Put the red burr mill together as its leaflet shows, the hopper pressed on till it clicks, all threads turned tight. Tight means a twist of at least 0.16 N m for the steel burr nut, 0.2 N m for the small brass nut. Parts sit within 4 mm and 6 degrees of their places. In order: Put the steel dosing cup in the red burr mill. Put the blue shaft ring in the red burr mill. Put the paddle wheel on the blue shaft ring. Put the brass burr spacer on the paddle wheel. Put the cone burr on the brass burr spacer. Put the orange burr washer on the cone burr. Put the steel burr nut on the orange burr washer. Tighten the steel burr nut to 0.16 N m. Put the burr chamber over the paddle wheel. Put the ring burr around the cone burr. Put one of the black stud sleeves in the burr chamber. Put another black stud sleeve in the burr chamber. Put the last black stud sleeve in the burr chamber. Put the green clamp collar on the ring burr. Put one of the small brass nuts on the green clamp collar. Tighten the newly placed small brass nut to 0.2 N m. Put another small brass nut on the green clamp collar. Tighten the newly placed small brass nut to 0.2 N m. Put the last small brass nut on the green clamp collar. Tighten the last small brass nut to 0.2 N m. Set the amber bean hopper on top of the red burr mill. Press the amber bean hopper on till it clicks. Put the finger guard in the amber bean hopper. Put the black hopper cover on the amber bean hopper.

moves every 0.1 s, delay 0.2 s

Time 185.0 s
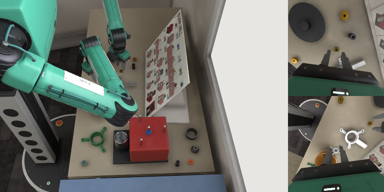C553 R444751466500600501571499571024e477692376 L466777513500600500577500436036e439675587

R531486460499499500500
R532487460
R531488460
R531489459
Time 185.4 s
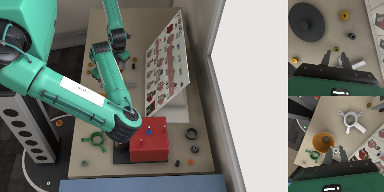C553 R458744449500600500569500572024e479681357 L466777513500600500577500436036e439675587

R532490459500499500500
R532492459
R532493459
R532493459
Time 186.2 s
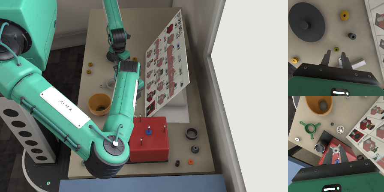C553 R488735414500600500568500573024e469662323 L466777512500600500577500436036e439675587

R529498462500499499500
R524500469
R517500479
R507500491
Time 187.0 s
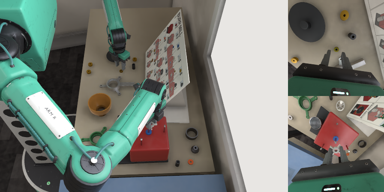C553 R505734394500600500568500574024e462657314 L466777512500600500577500436036e439675587

R494506505 L500509500
R490512509 L501518500
R492513507 L500520500
R496511503501500500500 L500516501
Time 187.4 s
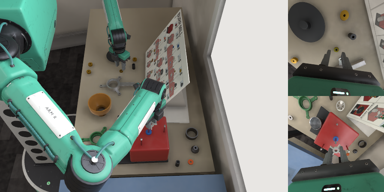C553 R503735395500600500568500574024e463659315 L466779512500600500577500436036e440677586

R498510500 L499509500
R499508499
R499505500
hold
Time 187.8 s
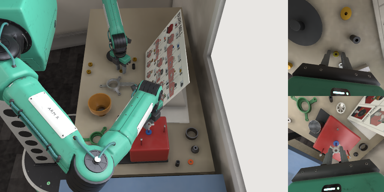C553 R502740396500600500568500574024e463660315 L466785513500600500577500436036e440679585

R499501500
hold
R499502500
R499510500
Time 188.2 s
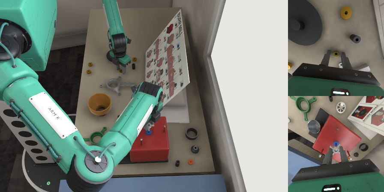C553 R502741396500600500568500574024e463661315 L466785513500600500577500436036e440679585

R499519500
R499523500
R498524500
R498516500
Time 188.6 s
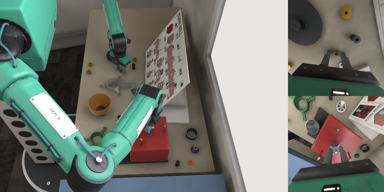C553 R502747396500600500568500574024e463664317 L466785513500600500577500436036e440679585

R498510500 L499501500
hold
hold
hold
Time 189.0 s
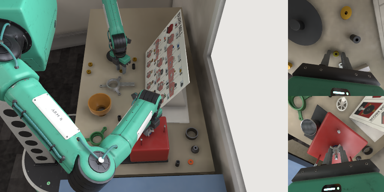C553 R502752396500600500568499574024e463666317 L466785513500600500577500436036e440679585

R498501500500500500512 L499501500500500500473
hold
hold
R500500500
R500492500 L500496500
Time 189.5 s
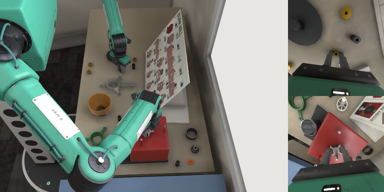C553 R502752396500600500568499574036e463666317 L466785513500600500577500436019e440679585

R500477500 L500489500
R499466500e503481495 L502482494
R499463500 L506477484e512492497
R500466491 L511475473e520495489
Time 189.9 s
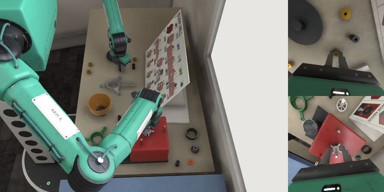C553 R502745396500600501568499574036e463662316 L466781512500600500577500436018e440677586

R502468475 L514475463e525500481
R501471461500500501516 L516476457e528503475
R501474454 L517477455e530503471
R501476452 L517479455
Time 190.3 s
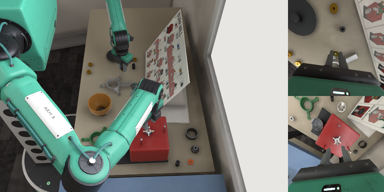C553 R503730389500600500568499574036e457653308 L472771500500600500577500436018e450677578

R501477451 L517480454
R502477452 L516481455
R502477452499500500500 L516481454
R501479456 L516482454
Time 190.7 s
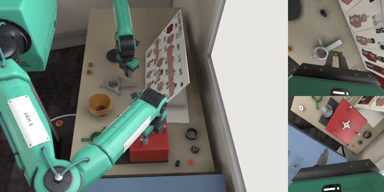C553 R504719368500600501568499574052e443646297 L479761479500600500577501436018e462679564

R501482464 L515482454
R500488476 L515482454
R500495489 L515483453
L514484453
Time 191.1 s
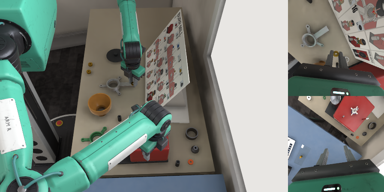C553 R505711350500600501567500574052e433642292 L487753459500600500577501436018e473679546

L514483452
L513484452
R498500501 L512485453
L512485453
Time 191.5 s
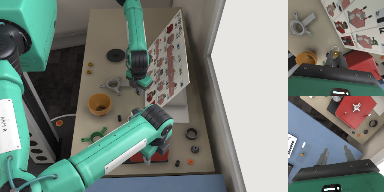C553 R505710349500600500567500574052e433641292 L494745438499600500577501436018e480677526

L512486453
L512486452
L511485451
L509488455
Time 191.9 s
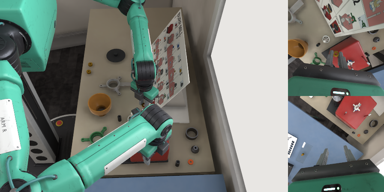C553 R505710349500600500568500574052e433641292 L500739416499600501577501436018e483674504

L506491462
L504494475
L501497491
hold
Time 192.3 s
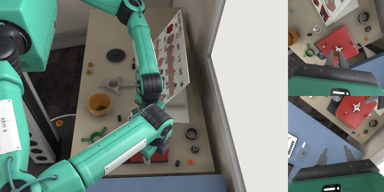C553 R505710349500600500568500574052e433641292 L504734398499600501577501436018e482670487

L499500502
hold
hold
hold
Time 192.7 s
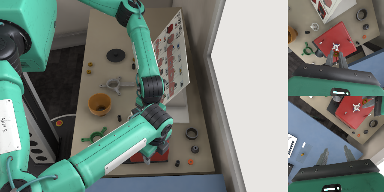C553 R505710349500600500567500574052e433641292 L504733397500600500577500436018e482670487

R499500502 L499501502
hold
hold
hold
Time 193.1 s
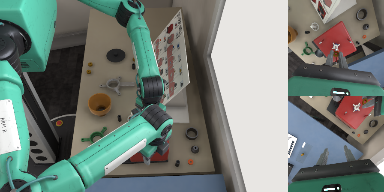C553 R505710349500600500568500574052e433641292 L504733397500600500577500436018e482670487

hold
L497506498
L495512496
L496513498
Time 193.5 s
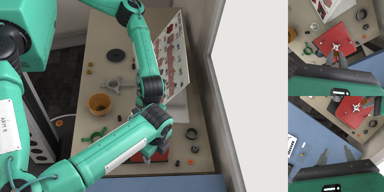C553 R505710349500600500567500574052e433641292 L504734396500600500577500436018e482670487

L498511500500500499500
L499510501
L499508501
L499505501
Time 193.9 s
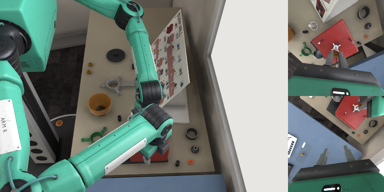C553 R505710349500600500567500574052e433641292 L503739396500600500577500436018e480673485

hold
hold
hold
L498507501
L499515501
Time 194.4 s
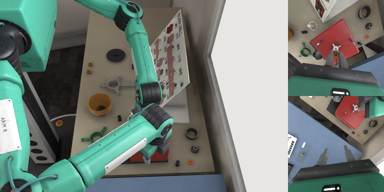C553 R505710349500600500567500574052e433641292 L503741396500600500577500436018e480673485

L499519500
L499518500
L498514500
L498509500
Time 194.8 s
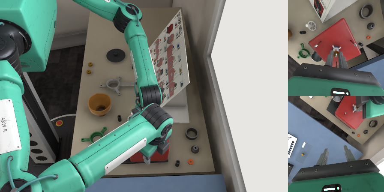C553 R505710349500600500567500574052e433641292 L503747396500600501577500436018e478676484

L498505500
hold
hold
hold
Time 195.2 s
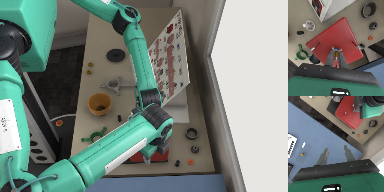C553 R505710349500600500567500574052e433641292 L503750396501600501577500436018e478677484

L498500500500500500512
hold
L499500501
hold
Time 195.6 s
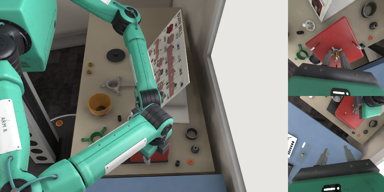C553 R505710349500600500567500574052e433641292 L503750395501600501577500436030e478677483

L500493502
L500480502
R503505505 L499470501e506489504
R512516512 L499468501
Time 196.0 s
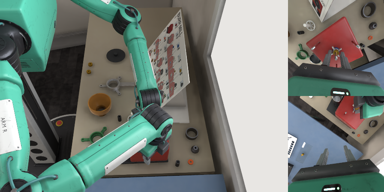C553 R505710349500600500568500574052e433641292 L503746396501600501577500436030e479675484

R520525519 L494475511
R526530523 L487484527
R529531526e538513523 L480496541500499501540
R529531527 L476503547500498501540
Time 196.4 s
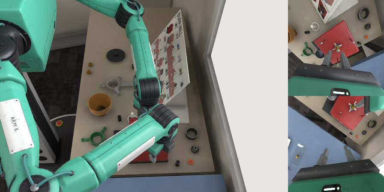C553 R514720356500600500567500574052e444646298 L500735401501600500577500436030e482672492

R529530527 L474507549500498500540
R529530526 L474510549500499500535
R530531526 L473512549500499501500
R530531526 L475513548501498501500
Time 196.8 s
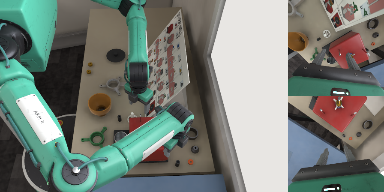C553 R527733368499600500568500574052e459653309 L490737421501600500579499438086e483675514

R530531526 L475514548
R529532526 L474515549500499501500
R529532525 L475516548500498501500e483508546
R528534524 L475517548
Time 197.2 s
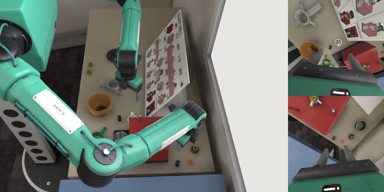C553 R540747379499600500568500574052e471662324 L479742441500600500580500440086e478678534

R527536523 L475519547501499500500
R524539521 L476520546500499500500
R519538516 L476523545500498500500
R511534510 L477525544
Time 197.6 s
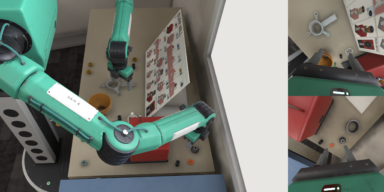C553 R552762389499600500568500574052e479671344 L469750462500600500581500441086e468680553

R504524504 L477529542500499500500
R500511500 L480532538500498500500
L483533531
L488532521
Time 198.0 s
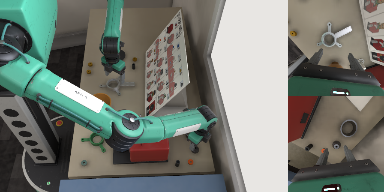C553 R556773392500600500568500574052e480677353 L460762480501600500583499444086e456682569

L493525511
L498512503500499500500
hold
R499500500
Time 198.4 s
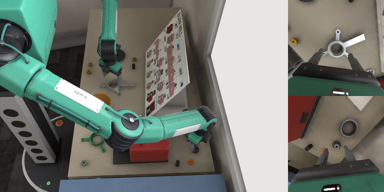C553 R556773392500600500568500574052e480677353 L456772486500600500583500444086e450685572

hold
hold
hold
L500501500
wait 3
R500511499
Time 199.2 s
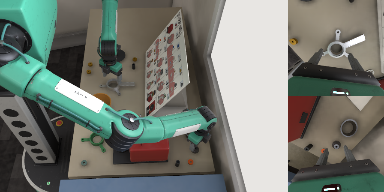C553 R556773392500600500568500574052e480677353 L457772486500600500583500444086e451685572

R501521499
R501524500
R500521500
R498518500
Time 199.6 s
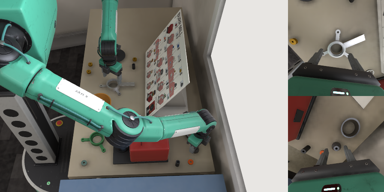C553 R556780392500600500568500574052e480681359 L457772486500600500583500444086e451685572

R499512500 L499501499
R499506500
hold
hold
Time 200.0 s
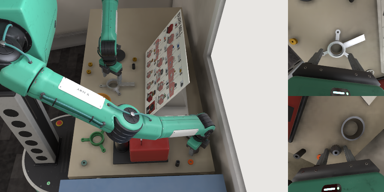C553 R556784392500600500568499574052e480684363 L457772486500600500583500444086e451685572

R499501500
R499500500
hold
L499500500
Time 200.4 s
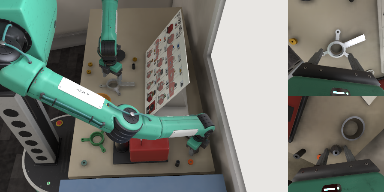C553 R556784392500600500568499574052e480684363 L457772486500600500583500444086e451685572

hold
hold
R499500500500500500472
hold
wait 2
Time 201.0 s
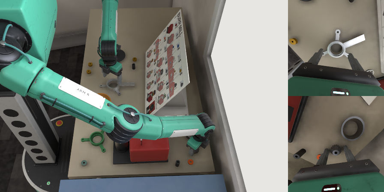C553 R557784392500600500568500574036e480684363 L457772486500600500583500444086e451685572

R498497499
R498485499
R499471499
R496460500
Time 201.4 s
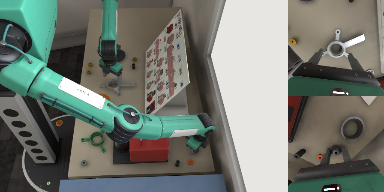C553 R556783392500600500568500574036e480682360 L457772486500600500583500444086e451685572

R491455501
R484454501
R478455501
R472456501
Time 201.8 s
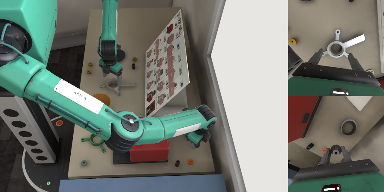C553 R554766392501600500568500574036e480672345 L457772486500600500583500444086e451685572

R467459502
R463462502
R460466502
R457472503
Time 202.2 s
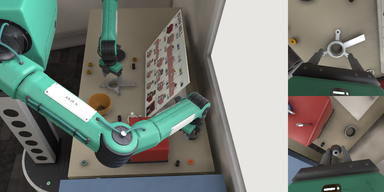C553 R541747392501600500568500574036e475662330 L457772486500600500583500444086e451685572

R454475503e486484477
R451481503
R451488503
R456495503
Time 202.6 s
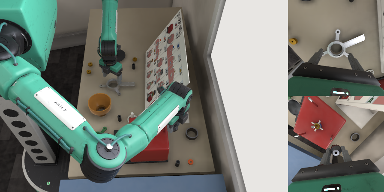C553 R522735393501600500568500574036e468656319 L457772486500600500583500445086e451685572

R465500503
R481502502
R493501501
hold
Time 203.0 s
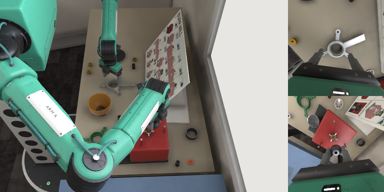C553 R506733394500600500567500574036e463656314 L457772486500600500583500444086e451685572

hold
R494507505
R489512510
R491513508
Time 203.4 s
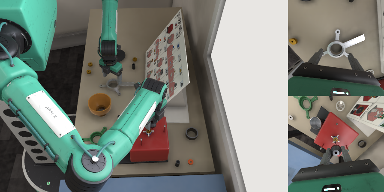C553 R505733394500600500568500574036e463657314 L457772486500600500583500444086e451685572

R497511503
R499510501
R499508500
R499504500
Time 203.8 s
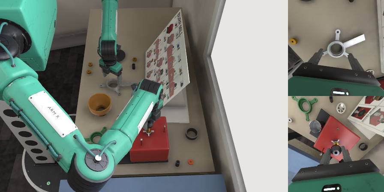C553 R502739396499600500568500574036e463660316 L457772486500600500583500444086e451685572

hold
hold
R499507500
R499513500
